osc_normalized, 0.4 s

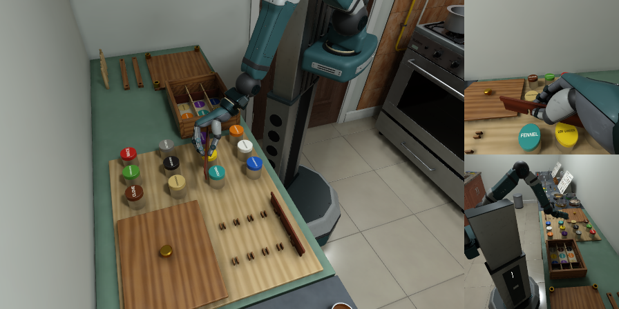R -72 -622 137, 37 -58 -73, -84 -54 0, 2, tips 15 36 124, 24 53 125, 6 54 125. Base. Camera 384 -1109 767, -43 58 -70, 80 60 1

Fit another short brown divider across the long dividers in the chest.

[-0.008, 0.005, -0.001, 0.000, 0.000, 0.000, 0.99, 0.000, 0.000, 0.000, 0.000, 0.000, 0.000, 0.000, 0.000, 0.000, 0.326, -0.023, -0.224]
